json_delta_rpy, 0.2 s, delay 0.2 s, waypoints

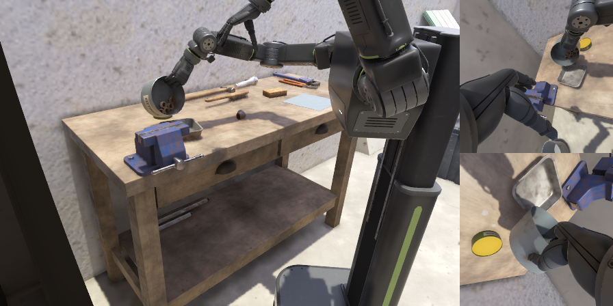R 663 -284 1045, 76 -43 -49, 3 77 -63, 0, tips 14 35 103, 18 45 106, 4 43 104, -10 45 102, -21 51 91. L 405 -73 1207, 0 0 -100, -100 0 0, 81, tips 13 10 103, 18 -89 104, 3 -90 105, -11 -90 102, -24 -88 86. Camera 350 855 1342, 7 -89 -45, -100 -9 1

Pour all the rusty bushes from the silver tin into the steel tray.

{"right": {"position": {"x": -2.3, "y": 3.8, "z": -2.0}, "rotation": {"roll": -3.1, "pitch": -4.1, "yaw": 0.2}, "thumb": {"thumb_x": 0.3, "thumb_y": 33.0, "thumb_z": -22.0}, "index": {"index_x": -3.0, "index_y": -27.0, "index_z": -16.9}, "middle": {"middle_x": 0.5, "middle_y": -8.2, "middle_z": -5.0}, "ring": {"ring_x": -0.1, "ring_y": -4.7, "ring_z": -2.3}, "little": {"little_x": 0.6, "little_y": -1.1, "little_z": -0.3}}, "left": {"position": {"x": -0.4, "y": 0.2, "z": 0.0}, "rotation": {"roll": -0.1, "pitch": -0.1, "yaw": 0.0}}}
